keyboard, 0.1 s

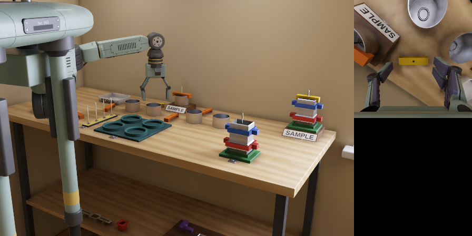R -90 436 1678, 0 100 0, -98 0 -18, 93. Base. Camera 483, 0 30 95, 100 -1 0

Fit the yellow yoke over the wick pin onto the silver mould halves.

> f7 x7
